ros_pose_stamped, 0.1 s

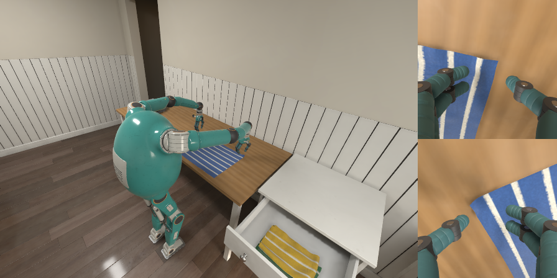R 628 -240 858, 3 3 -100, -94 35 -2, 48, tips 0 -33 146, 12 32 147, -12 32 147. L 629 274 854, 4 -1 -100, 98 18 3, 48, tips 0 33 146, 12 -31 147, -12 -32 147. Base. Camera -399 -843 1666, 62 59 -52, 71 -70 5
right_pose: {position: {x: 0.6281, y: -0.2404, z: 0.8578}, orientation: {x: -0.569, y: 0.822, z: 0.005, w: 0.021}}
right_gripper: {position: 0.0476}
right_thumb: {thumb_x: 0.0000, thumb_y: -0.0329, thumb_z: 0.1456}
right_index: {index_x: 0.0115, index_y: 0.0318, index_z: 0.1468}
right_middle: {middle_x: -0.0115, middle_y: 0.0319, middle_z: 0.1466}
left_pose: {position: {x: 0.6292, y: 0.2745, z: 0.8539}, orientation: {x: 0.639, y: 0.769, z: 0.009, w: 0.016}}
left_gripper: {position: 0.0476}
left_thumb: {thumb_x: 0.0000, thumb_y: 0.0331, thumb_z: 0.1457}
left_index: {index_x: 0.0115, index_y: -0.0315, index_z: 0.1466}
left_middle: {middle_x: -0.0115, middle_y: -0.0317, middle_z: 0.1467}
base: {forward: 0.0000, left: 0.0000, turn_left: 0.000}

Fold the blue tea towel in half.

right_pose: {position: {x: 0.6265, y: -0.2405, z: 0.8598}, orientation: {x: -0.569, y: 0.822, z: 0.004, w: 0.023}}
right_gripper: {position: 0.0477}
right_thumb: {thumb_x: 0.0000, thumb_y: -0.0325, thumb_z: 0.1456}
right_index: {index_x: 0.0115, index_y: 0.0321, index_z: 0.1468}
right_middle: {middle_x: -0.0115, middle_y: 0.0321, middle_z: 0.1466}
left_pose: {position: {x: 0.6274, y: 0.2746, z: 0.8557}, orientation: {x: 0.639, y: 0.769, z: 0.010, w: 0.017}}
left_gripper: {position: 0.0478}
left_thumb: {thumb_x: 0.0000, thumb_y: 0.0327, thumb_z: 0.1457}
left_index: {index_x: 0.0115, index_y: -0.0310, index_z: 0.1465}
left_middle: {middle_x: -0.0115, middle_y: -0.0320, middle_z: 0.1467}
base: {forward: -0.0014, left: 0.0000, turn_left: 0.000}
